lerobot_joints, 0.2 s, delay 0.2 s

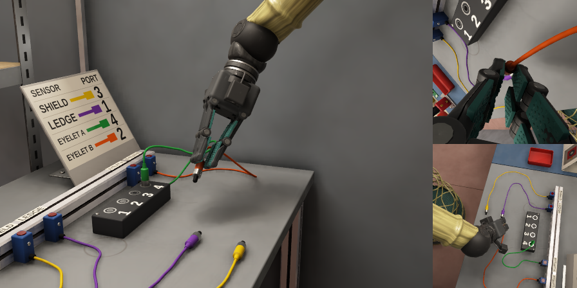R joints 148 15 -1 104 34 -46 18, 756 -209 118, 12 58 -80, -75 -47 -46, 13. Torso joints 530. Camera 364 501 375, 45 -85 -28, -89 -46 0
{"j1.pos": 147.9, "j2.pos": 15.4, "j3.pos": -0.5, "j4.pos": 104.0, "j5.pos": 33.7, "j6.pos": -46.2, "j7.pos": 18.2, "grip.pos": 11, "t1.pos": 530.3}

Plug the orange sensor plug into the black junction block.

{"j1.pos": 149.6, "j2.pos": 10.2, "j3.pos": 2.9, "j4.pos": 103.8, "j5.pos": 26.9, "j6.pos": -32.8, "j7.pos": 6.3, "grip.pos": 0, "t1.pos": 530.3}
